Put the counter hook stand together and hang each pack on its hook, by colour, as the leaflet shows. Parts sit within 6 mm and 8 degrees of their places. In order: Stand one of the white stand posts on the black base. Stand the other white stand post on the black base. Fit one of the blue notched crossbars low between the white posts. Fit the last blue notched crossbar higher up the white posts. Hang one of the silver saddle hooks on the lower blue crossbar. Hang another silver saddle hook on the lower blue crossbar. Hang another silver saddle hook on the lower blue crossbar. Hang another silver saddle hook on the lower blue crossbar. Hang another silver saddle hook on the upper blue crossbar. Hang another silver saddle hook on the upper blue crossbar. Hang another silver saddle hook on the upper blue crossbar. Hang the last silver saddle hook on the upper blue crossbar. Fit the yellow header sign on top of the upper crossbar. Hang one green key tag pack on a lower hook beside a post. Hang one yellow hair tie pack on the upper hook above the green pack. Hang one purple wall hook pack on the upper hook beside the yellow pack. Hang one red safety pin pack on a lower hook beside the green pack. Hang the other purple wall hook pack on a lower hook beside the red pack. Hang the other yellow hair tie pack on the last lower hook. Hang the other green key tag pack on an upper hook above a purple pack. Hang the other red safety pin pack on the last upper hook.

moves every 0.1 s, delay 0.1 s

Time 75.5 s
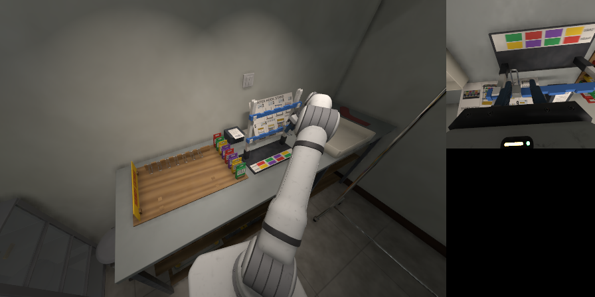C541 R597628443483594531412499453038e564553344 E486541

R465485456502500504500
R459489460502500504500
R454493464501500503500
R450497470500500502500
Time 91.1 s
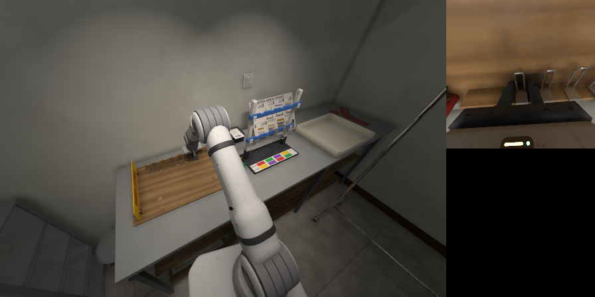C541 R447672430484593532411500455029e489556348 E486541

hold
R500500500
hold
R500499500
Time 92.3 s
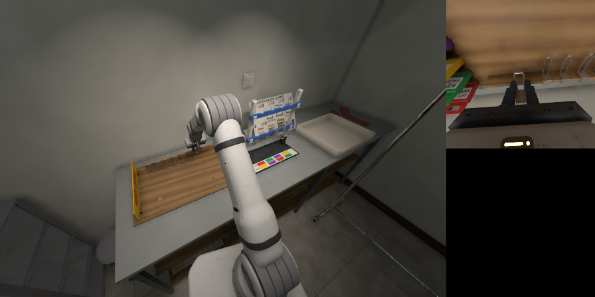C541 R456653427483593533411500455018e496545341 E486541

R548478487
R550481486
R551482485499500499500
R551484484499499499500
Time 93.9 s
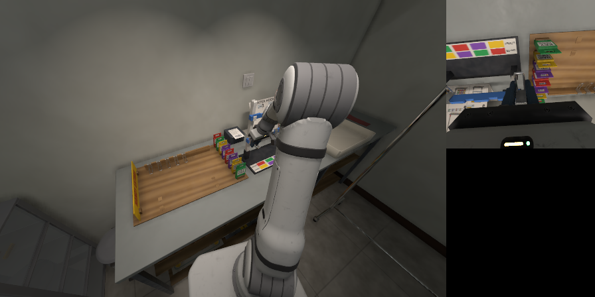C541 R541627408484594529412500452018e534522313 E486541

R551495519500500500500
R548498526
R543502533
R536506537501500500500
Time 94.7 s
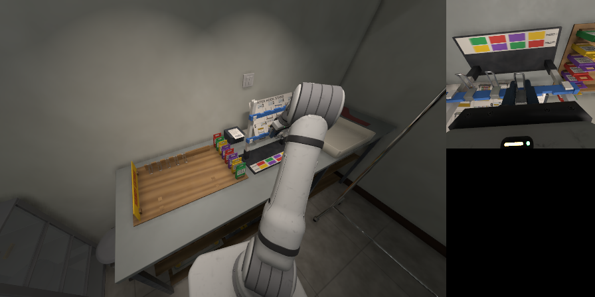C541 R569630431483594529412499452018e549536333 E486541

R496503507
hold
R500500500
R500500500
hold
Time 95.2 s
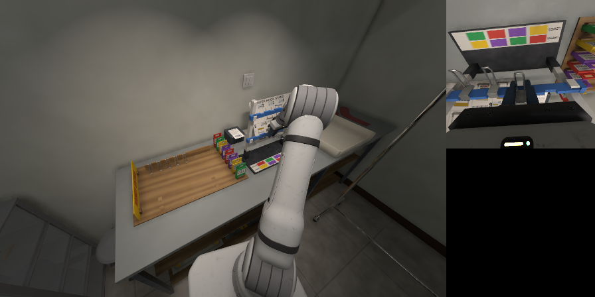C541 R568631434483594529412499452018e549538336 E486541

hold
R499500500
R499502502500501499500
R498504503
R498505503500501499500
R499505502
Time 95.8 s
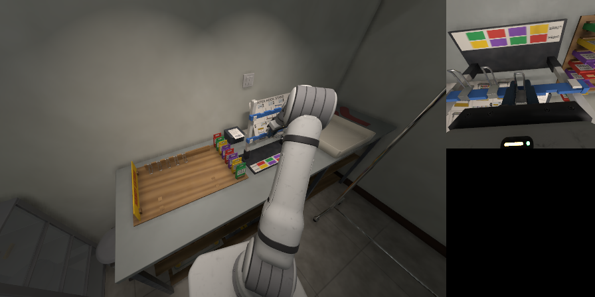C541 R568632435484594530412500453018e549539337 E486541

R500505501
R500506500
R500506500
R500505500
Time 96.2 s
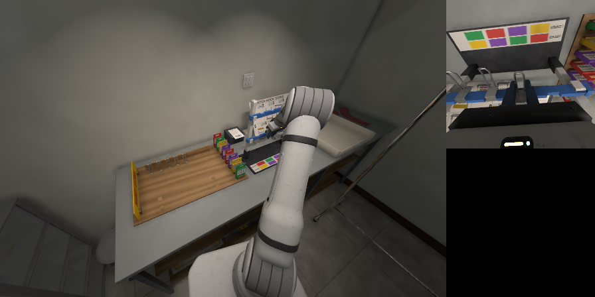C541 R567635435485594530411501454018e549540338 E486541

R500505499
R500506499
R500506500
R500506500
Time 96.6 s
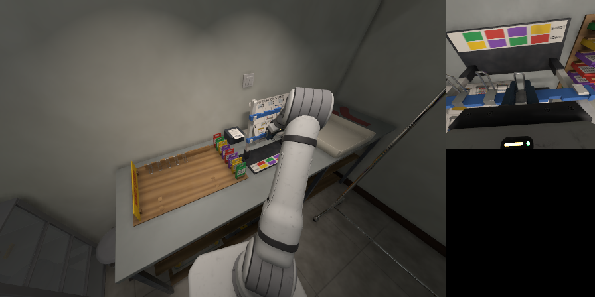C541 R567637435485594530411501453018e549540339 E486541

R500506500
hold
hold
R500501500500500500517
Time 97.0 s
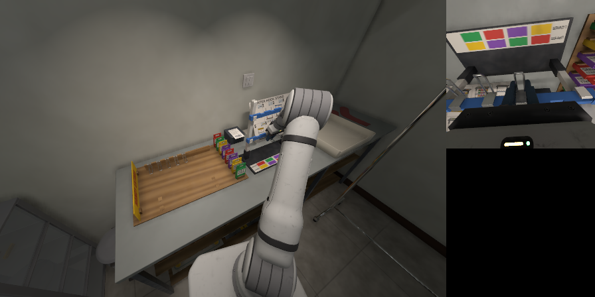C541 R567639435485594530411501453018e549541339 E486541

hold
hold
hold
hold
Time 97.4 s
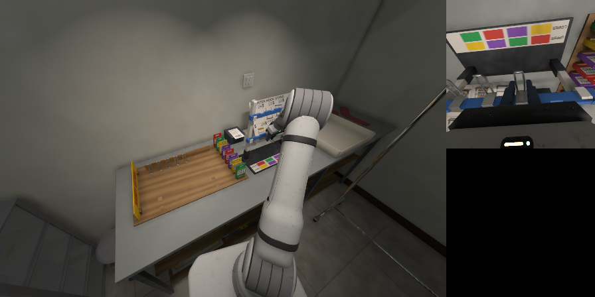C541 R567639435485594530411501454028e549541339 E486541

hold
R501499499
R501493497
R502486495
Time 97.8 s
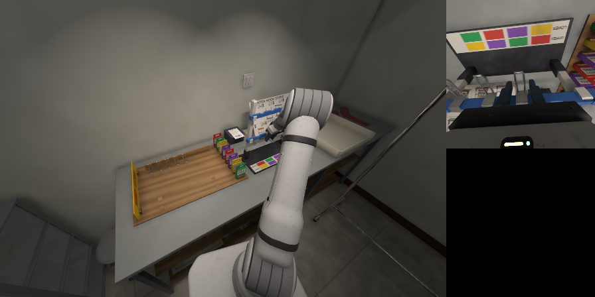C541 R567639435485594530411501453035e549541339 E486541

R503482492
R502483488501500501503
R495485478503500502500
R486486467504500504500
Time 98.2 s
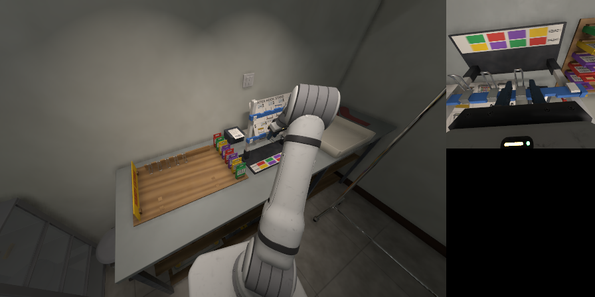C541 R568632431484594531411500454038e549537335 E486541

R473489463504501504500
R461495466503501503500
R451500473
R448503479500500501500
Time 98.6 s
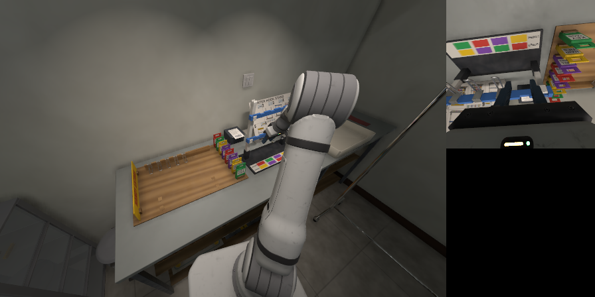C541 R555629417480591536411499455038e543527322 E486541

R446505484
R445506488499500501500
R445507492498500500500
R445508494
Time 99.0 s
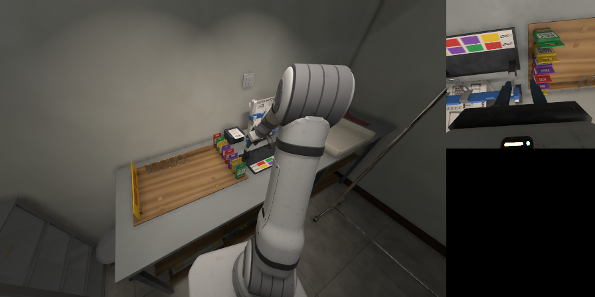C541 R533631410480591536411498455038e534523315 E486541

R445509497498500499500
R444509498
R444510500498500500500
R445511501498499499500
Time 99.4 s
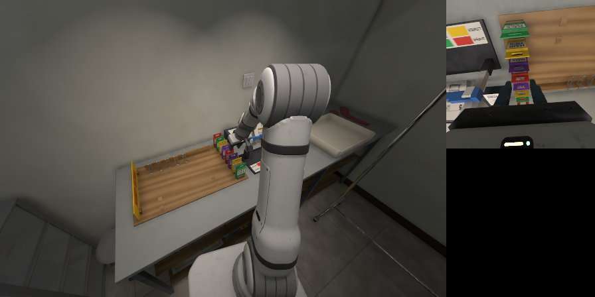C541 R510635408482592534411499455038e526523316 E486541

R445511503498499499500
R445512504498500499500
R446512505
R446512506499500500500
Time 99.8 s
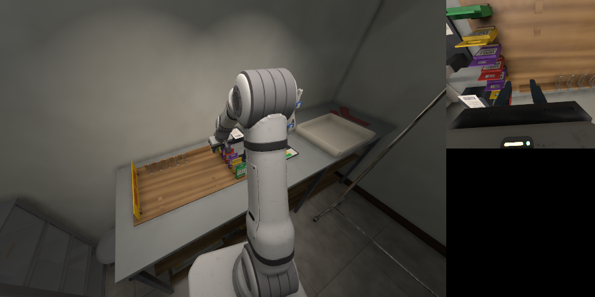C541 R487640410483594531411499455038e516526321 E486541

R446513507499500500500
R446515507499499499500
R447516508
R447516509
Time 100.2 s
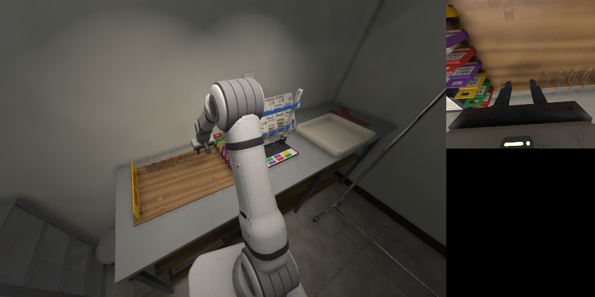C541 R467645412484594529411499455038e505532328 E486541

R449518510
R451522512
R459526513502500501500
R469528513
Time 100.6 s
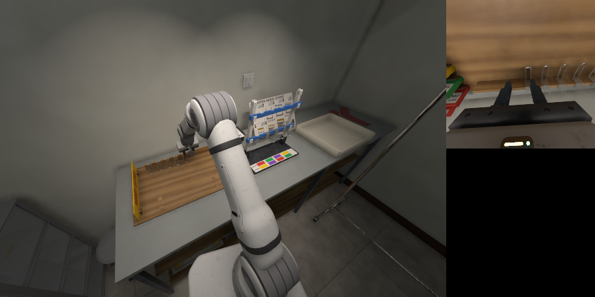C541 R443654417485594529411500454038e492542335 E486541

R482524510502500501500
R492518507
R498509503
hold
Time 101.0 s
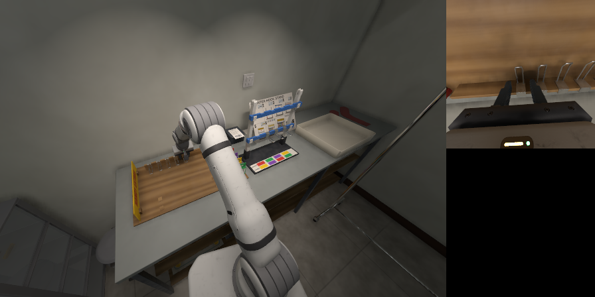C541 R436664421484594531411500455038e486550341 E486541

hold
R500504501
R499509503501500501491
R498514505
R498516506
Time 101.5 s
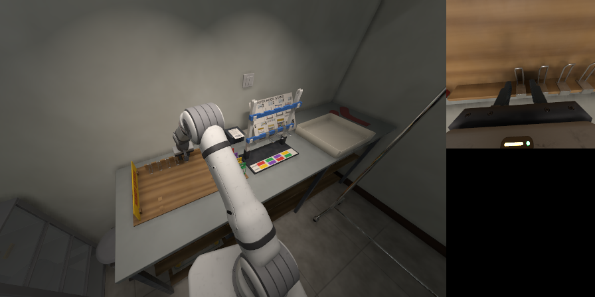C541 R436666421483593532411500454038e485552342 E486541

R498514505501501500500
R498510504
R499504501
hold
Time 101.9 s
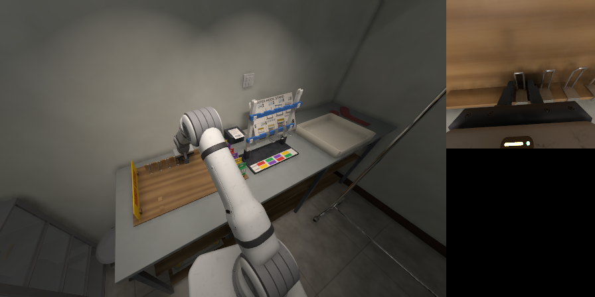C541 R435671423484593533411500455029e483556345 E486541

hold
R500500500500500500470
hold
hold
hold
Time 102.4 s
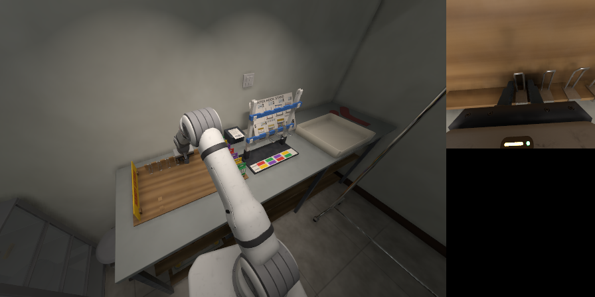C541 R435672423483593533411500455029e483557345 E486541

hold
hold
R500498500
R500491500
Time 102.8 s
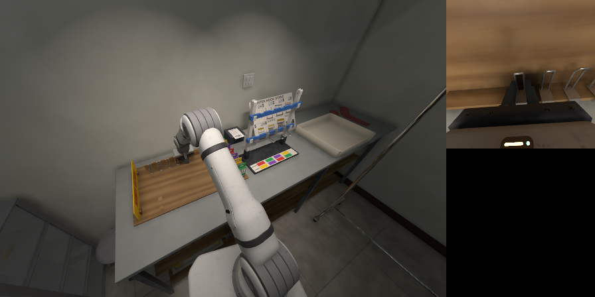C541 R435672423483593533411500455018e483557345 E486541

R500482500
R503473499
R508469499
R521467497
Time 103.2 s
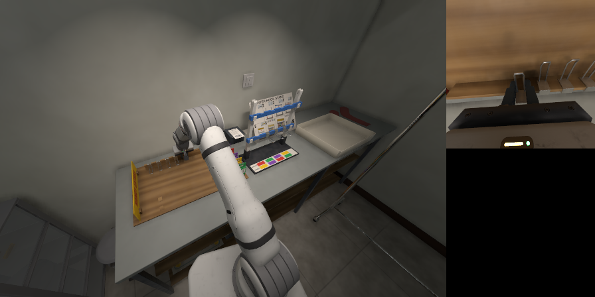C541 R436664423483593533411500455018e485553343 E486541

R535466495499499500500
R546469494
R550473493
R551478492
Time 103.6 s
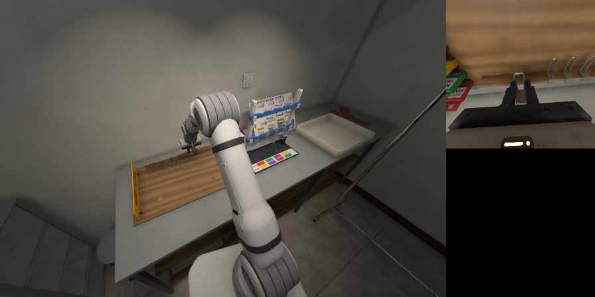C541 R451650422483593532411499454018e494542337 E486541

R552480491
R553482490
R553483489499499499500
R553484488
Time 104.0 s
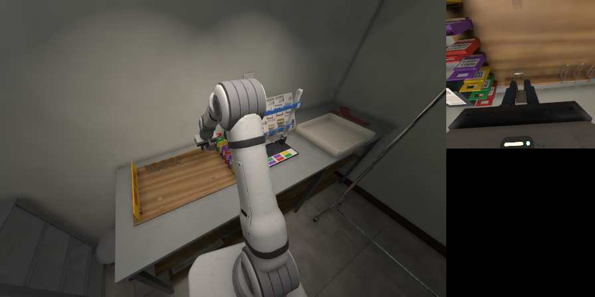C541 R470643418483593532411499454018e507533330 E486541

R554485488
R554486488
R554486487
R554487487499500499500
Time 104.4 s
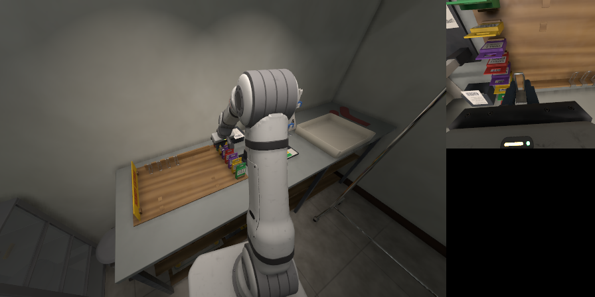C541 R492637414483593532411499454018e517526322 E486541

R554488486
R554489488
R554489489499500500500
R555489492
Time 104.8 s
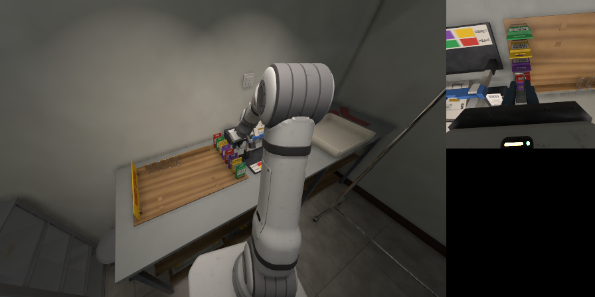C541 R518631408483594531411499454018e526522315 E486541

R556490495499500499500
R555491503
R553492511
R548496522500499499500
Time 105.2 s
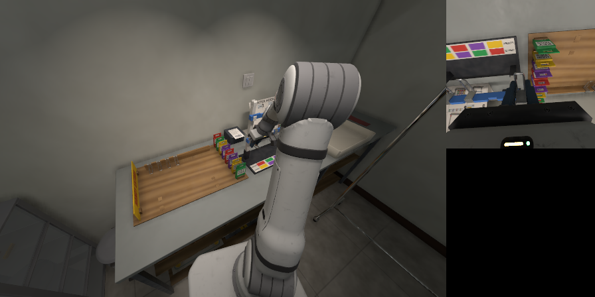C541 R540627407483594530412499453018e534522312 E486541

R541500530
R524507533
R507512532
R497511525
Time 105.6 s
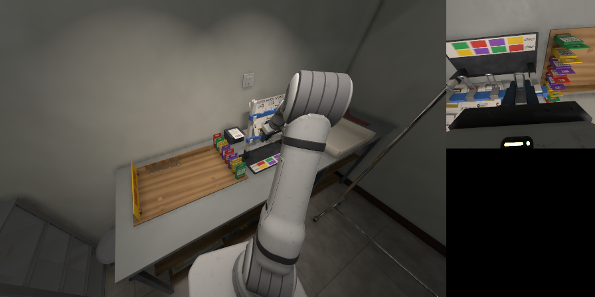C541 R554628419483594529412499452018e541527322 E486541

R494508516
R496504507
hold
hold
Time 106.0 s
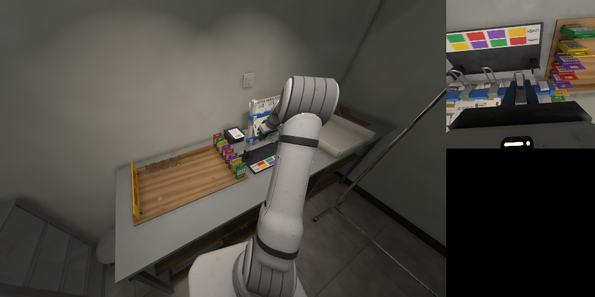C541 R553631425483594530412500452018e542531329 E486541

hold
R500500501
R499502502499501500500
R498504503
R498505503
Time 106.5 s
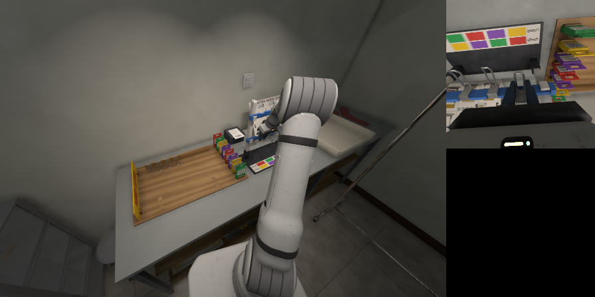C541 R552632426484594529412499453018e541532330 E486541

R499505502
R499505501
R499506500
R500506500
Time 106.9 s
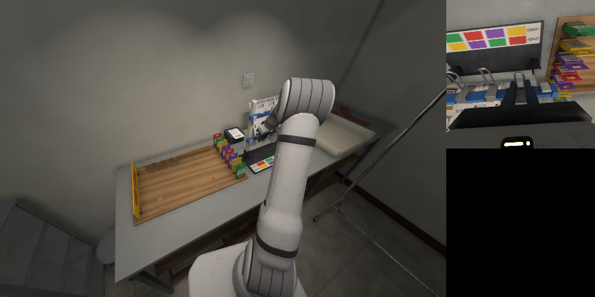C541 R552634427484594529412499453018e542533331 E486541

R500506500
R500505500
R500505499
R500506499
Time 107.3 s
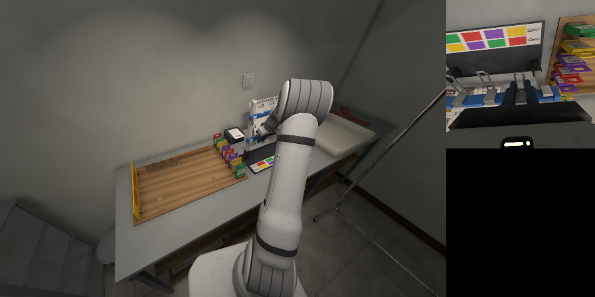C541 R552637427484594529412499453018e542533332 E486541

R500506500
R500505500
R500503500
hold
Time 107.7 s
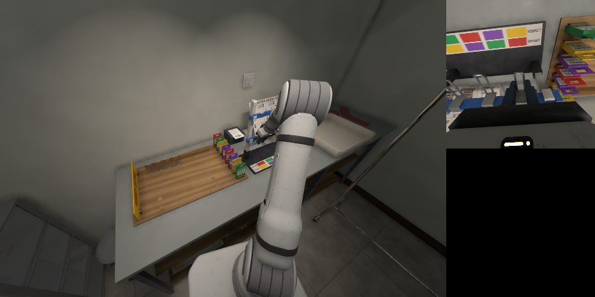C541 R552639427484594529412499453018e542534333 E486541

hold
R500501500499500499517
hold
R500501500500500500500
hold
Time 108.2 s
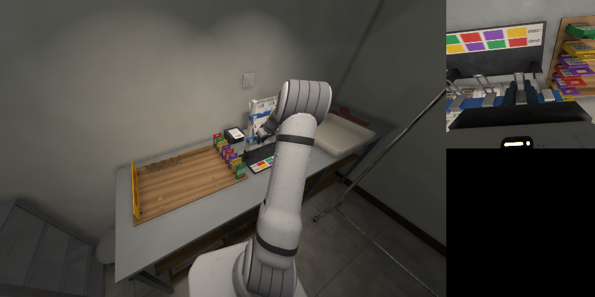C541 R552639427484594529412500453019e542534333 E486541

hold
hold
R500497499
R502491497
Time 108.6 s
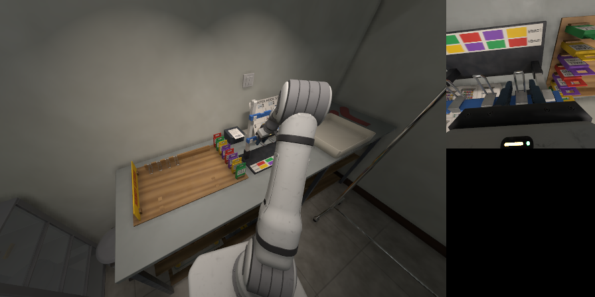C541 R552639427484594529412500453035e542534333 E486541

R503484494
R503482492501500501500
R499483489503501502503
R490483482505502502500
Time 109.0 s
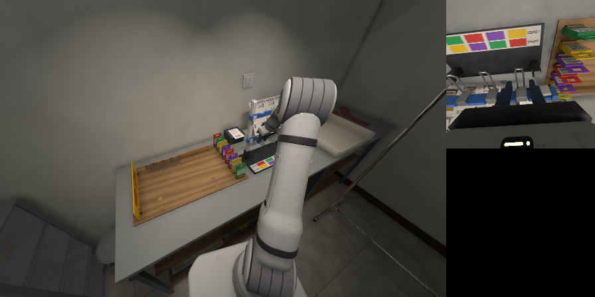C541 R553634425484594530412499453035e542532330 E486541

R478483475506503501500
R464487473505504498500
R454494476503505495500
R449500481501505494500
